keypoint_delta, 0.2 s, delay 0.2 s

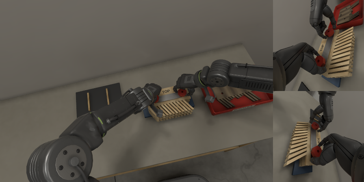R 118 693 314, 1 100 0, -95 1 33, 26, tips 14 13 105, 13 66 105, 5 37 58, -9 35 51, -18 33 46. L 1 694 292, -1 100 0, -49 -1 -87, 26, tips 13 -13 105, 12 -67 106, 5 -36 60, -8 -33 53, -18 -32 47. Base. Camera 814, -10 90 43, 99 11 0

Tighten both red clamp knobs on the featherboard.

R501501501492500535505499468t499500500i499500500m500500504r500500502l500500501 L499500501536499501467499500t500500500i500500500m500500502r500500502l500500501 B500500500
